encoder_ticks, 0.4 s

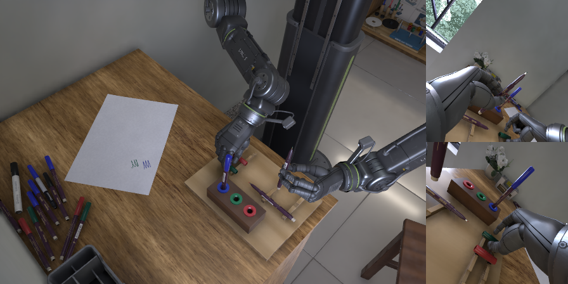R joints 11 -3 -65 86 -34 -74 70, 396 106 39, 16 0 -99, 99 -1 16, 9, tips 13 24 105, 13 55 105, 6 37 62, -8 34 55, -18 33 50. L joints -15 55 -38 92 37 47 86, 376 238 129, 36 -93 0, -92 -36 -12, 4, tips 12 -31 104, 19 -48 105, 5 -48 106, -8 -36 47, -18 -35 43. Torso joints 799. Base. Camera 788 415 763, -44 -42 -79, -71 71 2
2177,2018,1312,3023,1666,1203,2847,9,13,24,105,13,55,105,6,37,62,-8,34,55,-18,33,50,1873,2674,1620,3091,2470,2579,3022,4,12,-31,104,19,-48,105,5,-48,106,-8,-36,47,-18,-35,43,799,0,0,2048

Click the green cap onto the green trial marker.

2196,2026,1289,3004,1681,1206,2876,9,13,24,105,12,56,105,6,37,62,-8,34,55,-18,33,49,1873,2675,1621,3092,2470,2579,3022,0,14,-48,97,18,-41,102,5,-40,102,-8,-35,48,-18,-35,43,799,0,0,2048
